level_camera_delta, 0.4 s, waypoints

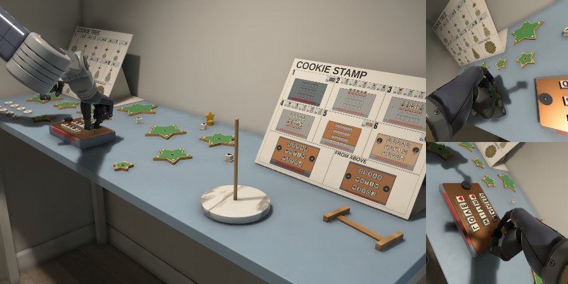R -348 425 1280, 0 100 0, 23 0 97, 11, tips 18 28 107, 18 64 108, 6 45 63, -10 43 56, -22 42 51. L -531 385 1466, 0 100 0, -27 0 -96, 21, tips 17 -22 107, 17 -72 108, 6 -43 74, -10 -40 66, -21 -39 60. Base. Camera 473, 0 34 94, 100 0 0

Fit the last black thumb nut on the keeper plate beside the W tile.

R500506500499499500489t500508497i502489494m500500500r500500500l500500500 L501500499500501500501t500501500i500500500m500500500r500500500l500500500 B500500500
